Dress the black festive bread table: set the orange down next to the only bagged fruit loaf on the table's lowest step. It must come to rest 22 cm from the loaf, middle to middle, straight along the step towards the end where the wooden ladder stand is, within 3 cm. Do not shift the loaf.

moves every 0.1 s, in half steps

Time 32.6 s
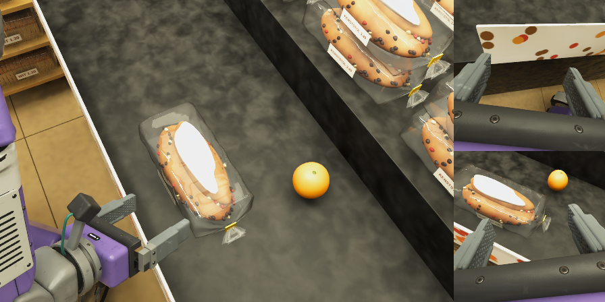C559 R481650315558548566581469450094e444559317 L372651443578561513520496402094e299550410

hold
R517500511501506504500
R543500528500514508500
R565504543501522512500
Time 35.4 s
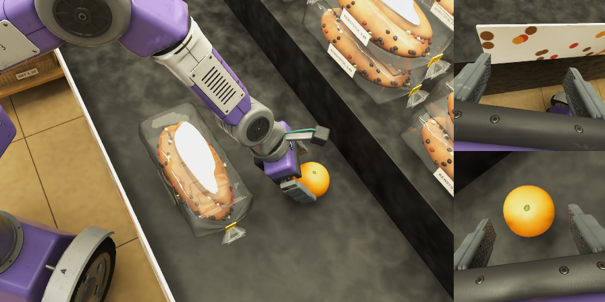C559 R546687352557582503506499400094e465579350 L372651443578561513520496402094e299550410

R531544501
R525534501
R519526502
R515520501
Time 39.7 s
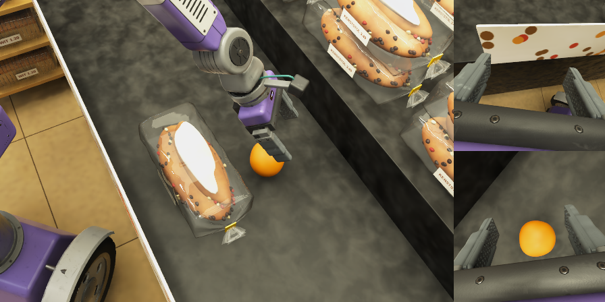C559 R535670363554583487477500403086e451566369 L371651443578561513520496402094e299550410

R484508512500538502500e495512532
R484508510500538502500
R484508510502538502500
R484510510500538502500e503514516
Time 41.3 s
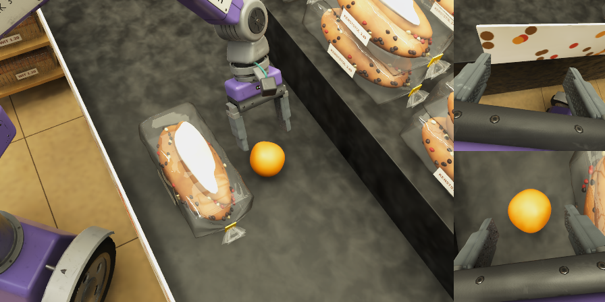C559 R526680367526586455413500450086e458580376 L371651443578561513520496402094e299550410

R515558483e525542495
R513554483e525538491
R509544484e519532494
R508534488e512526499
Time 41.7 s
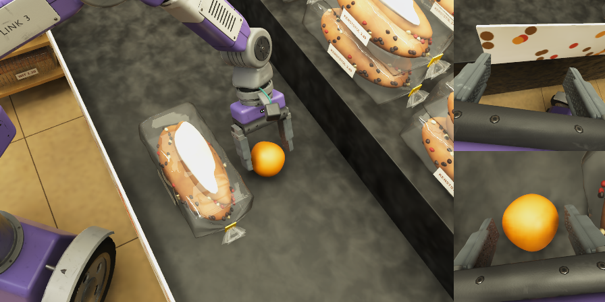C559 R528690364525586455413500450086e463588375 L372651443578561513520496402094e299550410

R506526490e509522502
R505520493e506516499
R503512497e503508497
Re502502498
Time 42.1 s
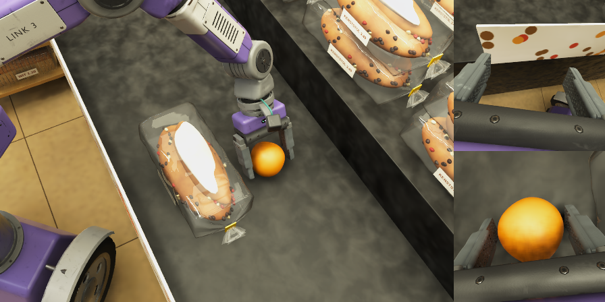C559 R530696362526586456413500450086e464592375 L371651443578561513520496402094e299550410

R500500500
hold
R500500498500500500476
hold
hold
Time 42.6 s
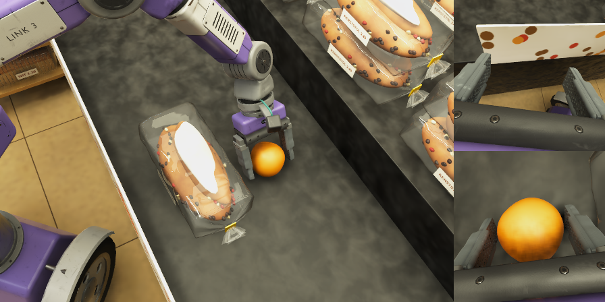C559 R530696362526586456413500450085e464592375 L371651443578561513520496402094e299550410

hold
hold
hold
R500496502
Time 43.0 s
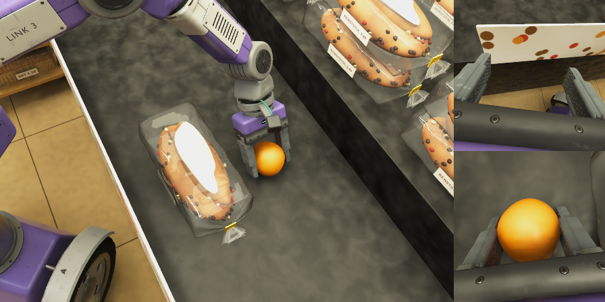C559 R530696362526586456413500450067e464592374 L372651443578561513520496402094e299550410

R498478502
R498454502
R495434503500496498500
R489422506500492500500
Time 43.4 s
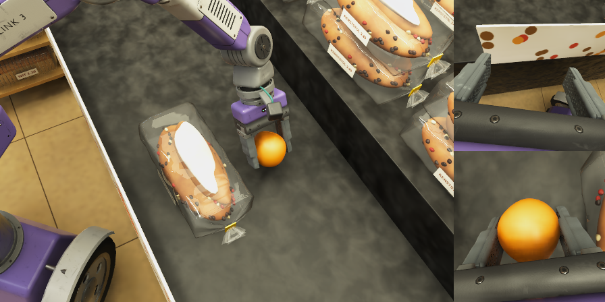C559 R529685362527586456415501448067e462585373 L372651443578561513520496402094e299550410

R482418512498488500500
R475420518498486500500
R470432521500486500500
R467448519500490500500
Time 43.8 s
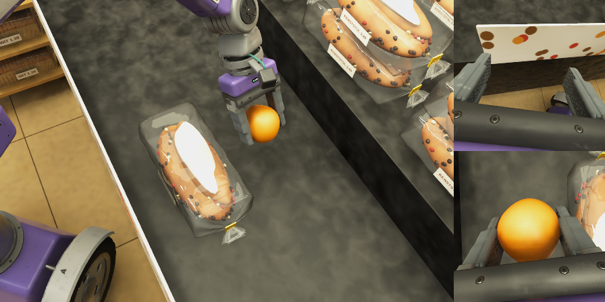C559 R523669366532586459420501439067e454570370 L371651443578561513520496402094e299550410

R480472512
hold
R500500500500500502500
hold
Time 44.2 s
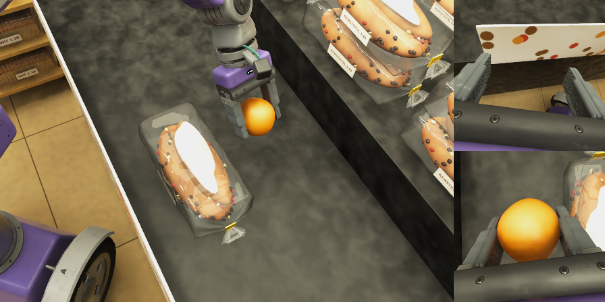C559 R521667367531586459421500439067e452567369 L372651443578561513520496402094e299550410

hold
R475494518500488500500
R452490535500476500500
R441486541500470498500
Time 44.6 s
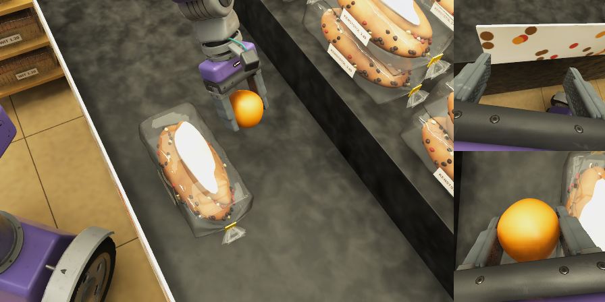C559 R515666372536586463429500430067e448563369 L372651443578561513520496402094e299550410

R441488539500466500500
R445494539500464502500
R448496536500466500500
R450496535500466500500
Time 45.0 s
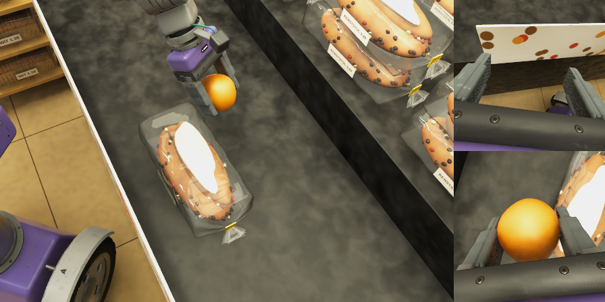C559 R503665380545586474450500413067e441556367 L372651443578561513520496402094e299550410

R450496535500464500500
R452498535500464500500
R452500533500466500500
R452502533500466500500
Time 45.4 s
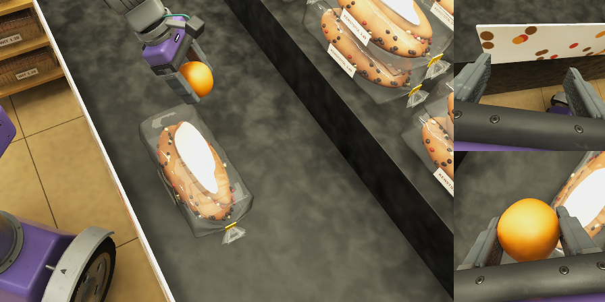C559 R492664388550585487475500403067e436552365 L372651443578561513520496402094e299550410

R452504533500464500500
R452506535500464502500
R450508535500466500500
R448516536500466500500
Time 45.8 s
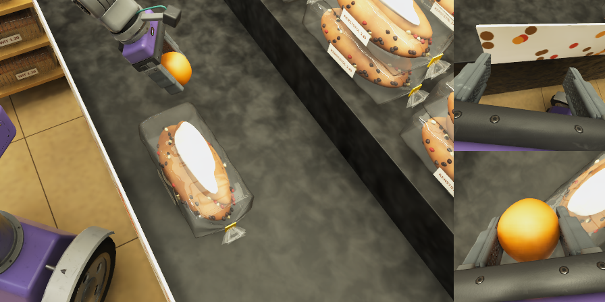C559 R483666394552585499498500400067e433550364 L372651443578561513520496402094e299550410

R448524536500464500500
R454538534500464500500
R459554529500466500500
R468570521500474500500
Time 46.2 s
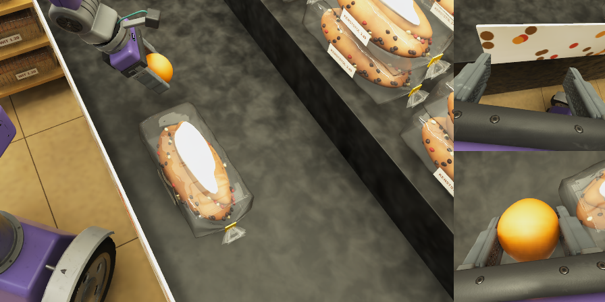C559 R472674402550585513525500403067e435553370 L371651443578561513520496402094e299550410

R479578515500482500500e549560549
R490572508e556564533
R497558503e549556518
R498544500e539546508
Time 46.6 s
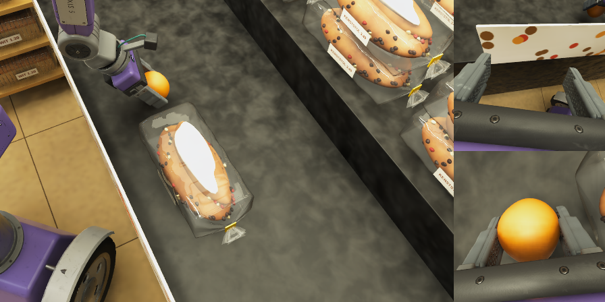C559 R469691404549586516532500405067e446566379 L372651443578561513520496402094e299550410

R500534500e533538501
R500526500e526530498
R500520498e518522500
hold
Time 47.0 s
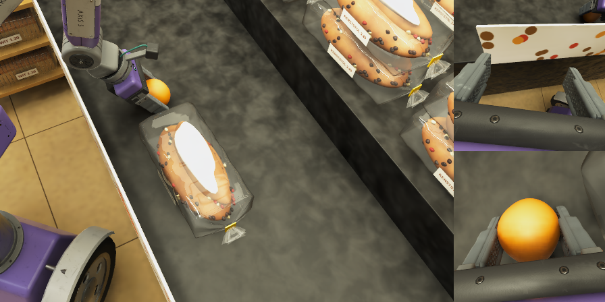C559 R469696404549585517532500405067e452573379 L372651443578561513520496402094e299550410

hold
R500502500
hold
R500504500500498500527
hold
R500504500500500502500
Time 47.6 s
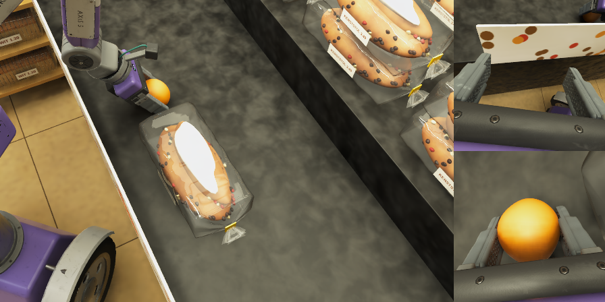C559 R469696404549585517533500406067e452574379 L371651443578561513520496402094e299550410

hold
hold
hold
R500496500
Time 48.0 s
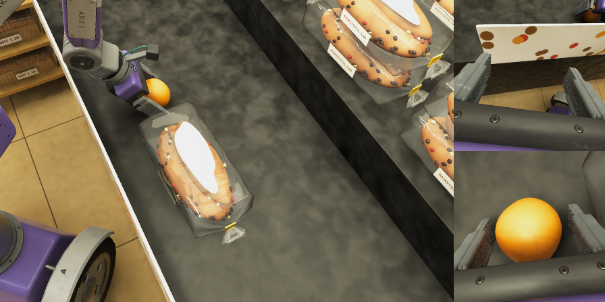C559 R469697404549586517533500405094e452574379 L371651443578561513520496402094e299550410

R500476500e494478481
R502452500498500502500e488458462
R504428501497500505500
R507414505497500505500
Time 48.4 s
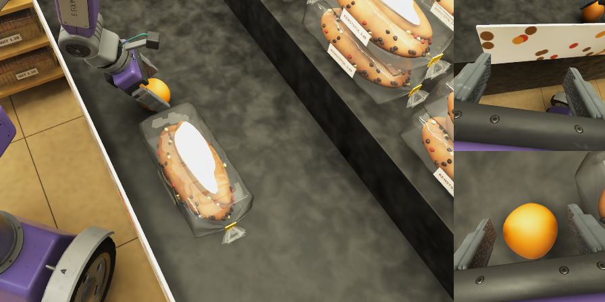C559 R470689404548586516533500405094e448565372 L372651443578561513520496402094e299550410

R510406508497500507500
R510404510497500507500
R511414512499500506500
R508432510
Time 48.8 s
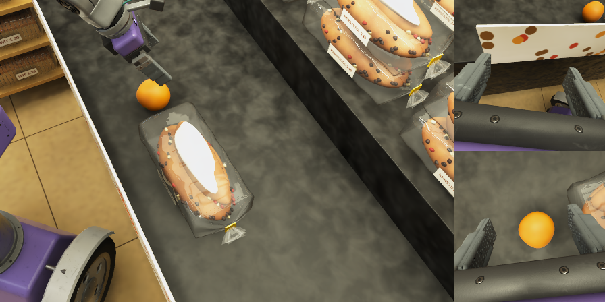C559 R472669406544588515533500406094e436550360 L371651443578561513520496402094e299550410

R506462507498500502500
hold
hold
hold
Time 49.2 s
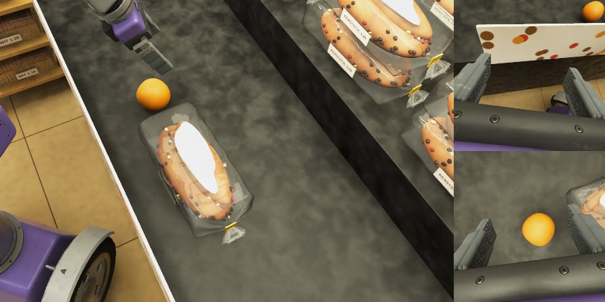C559 R473662407543589515533500406094e434549357 L372651443578561513520496402094e299550410

hold
hold
hold
hold
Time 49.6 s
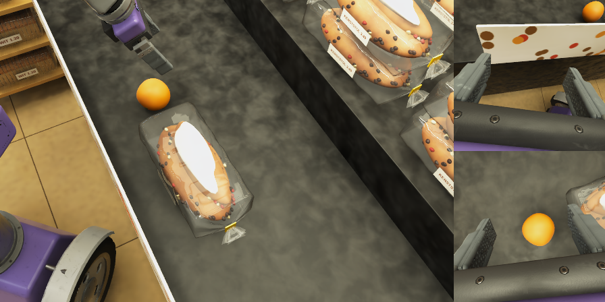C559 R473662407543589515533500406094e434549357 L371651443578561513520496402094e299550410

hold
hold
hold
hold
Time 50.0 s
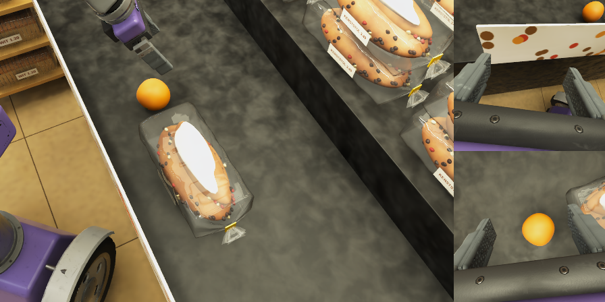C559 R473662407543589515533500406094e434549357 L371651443578561513520496402094e299550410

done
